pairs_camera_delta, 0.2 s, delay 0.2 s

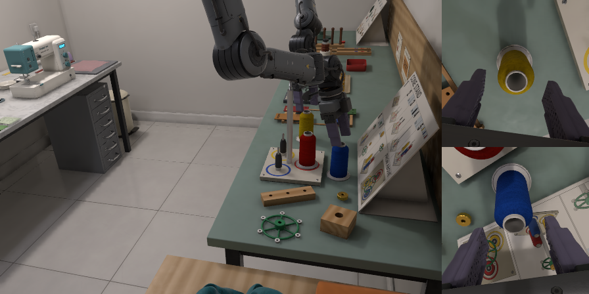R 354 -30 1194, 29 91 30, 58 -41 70, 66. L 303 -149 1421, 16 92 36, -78 34 -53, 66. Base. Camera 688, -7 -88 -47

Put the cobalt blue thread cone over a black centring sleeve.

R: position x=+0 y=+3 z=+1 rotation rx=+0.1 ry=+0.1 rz=+0.0 | L: position x=+0 y=+0 z=+0 | base forward=+0 left=+0 turn_left=+0.0
